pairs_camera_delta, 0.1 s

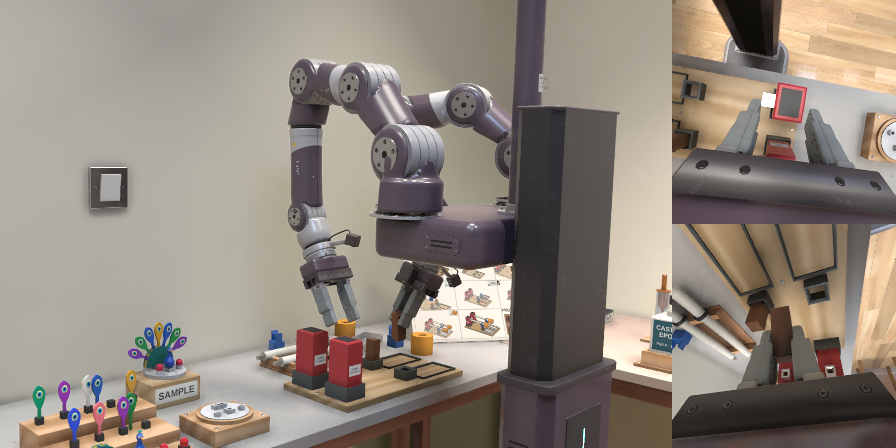R 142 210 1679, -44 90 -5, 56 23 -80, 22. L 11 186 1523, 32 91 -26, -71 5 -70, 53. Base. Camera 509, 2 -99 -10

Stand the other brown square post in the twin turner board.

R: position x=+8 y=+20 z=-33 rotation rx=-7.6 ry=-8.1 rz=-0.6 grip=-22 | L: position x=+0 y=+0 z=+0 | base forward=+0 left=+0 turn_left=+0.0
